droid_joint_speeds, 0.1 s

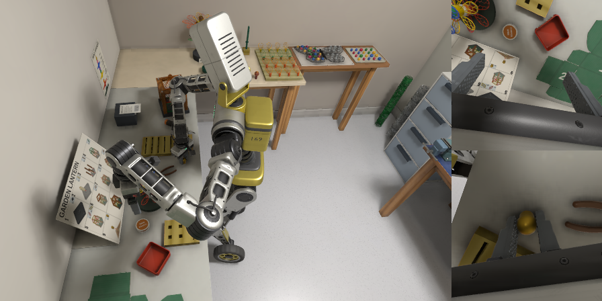R joints 68 18 -102 119 63 -84 137, 265 -16 820, 0 0 -100, 54 84 0, 26. L joints 146 80 -118 109 -72 112 -131, 335 397 1140, 0 0 -100, -33 94 0, 110. Torso joints 425. Base. Camera 54 853 1925, 0 -65 -76, -100 -6 5

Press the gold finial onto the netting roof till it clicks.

[0.00, 0.00, 0.00, 0.00, 0.00, 0.00, 0.00, 0.86, 0.00, 0.00, 0.00, 0.00, 0.00, 0.00, 0.00, 0.00, 0.000, 0.000, 0.000, 0.00]
